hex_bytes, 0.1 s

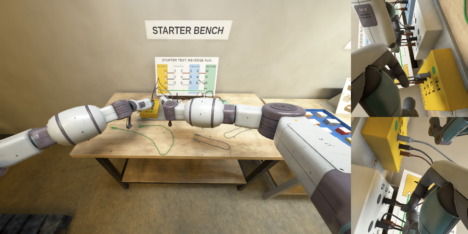R -25 496 704, 46 40 80, -85 -8 53, 0, tips 23 44 133, 27 69 136, 9 56 78. L -221 493 652, -31 54 79, -91 7 -40, 11, tips 24 -36 133, 26 -80 135, 9 -54 92. Base. Head 0 43. Camera 622, 0 68 73, 100 0 0

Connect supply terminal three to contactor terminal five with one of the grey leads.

83A80180B7EF78E801FFF800800800800800800800800800800800800800800800E83800800800800800800800800800800800800800800
